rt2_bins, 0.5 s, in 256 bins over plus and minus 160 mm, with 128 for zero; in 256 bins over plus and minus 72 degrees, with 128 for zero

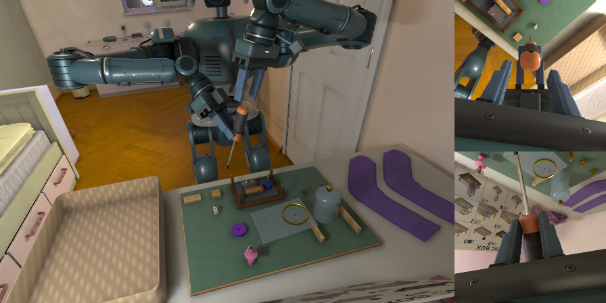R 419 -73 265, 56 43 -71, -73 65 -19, 23. L 425 -36 366, 1 -28 -96, 57 -79 24, 47. Base. Camera 993 -201 590, -82 15 -55, 23 97 -7

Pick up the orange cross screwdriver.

0 128 128 128 128 128 128 224 128 118 93 127 128 127 146 128 128 128
